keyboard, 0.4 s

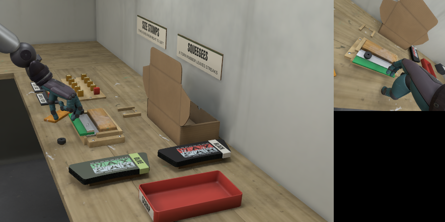R -314 548 1293, -1 100 -1, 98 1 18, 39, tips 15 20 124, 24 74 125, 6 74 126, -10 40 66, -21 39 59. Base. Camera 631, 1 37 93, 100 -4 0

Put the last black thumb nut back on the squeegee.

> a6 f28 s24 q29
